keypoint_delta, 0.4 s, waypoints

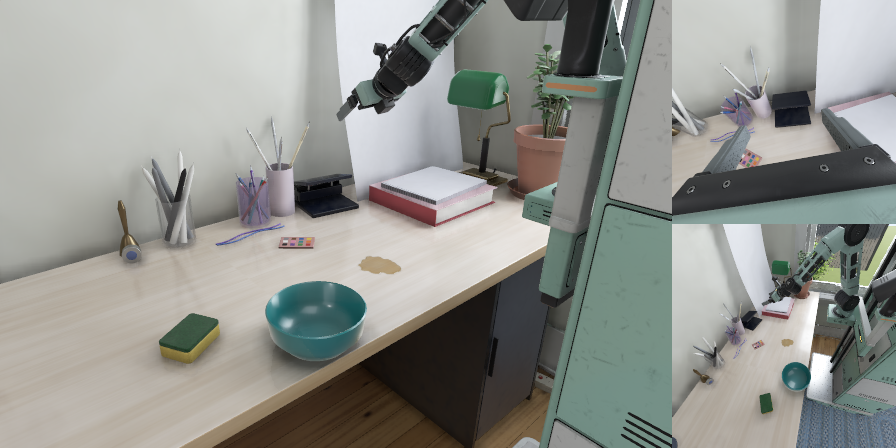R 58 219 1164, -40 57 71, 84 -9 54, 100. Camera 549, 0 41 91, 100 0 0

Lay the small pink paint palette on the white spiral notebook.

R429593518533562388477575436
